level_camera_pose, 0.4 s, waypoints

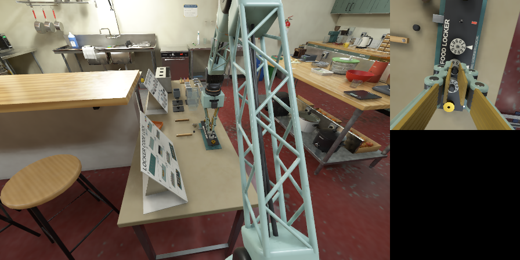R 101 596 853, 0 100 0, 99 0 15, 13. Base. Head -31 36. Camera 680, 0 59 81, 100 0 0
R525649463500600500599500515013 B500500500 E500500

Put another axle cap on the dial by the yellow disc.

R525652463500600500599500514000
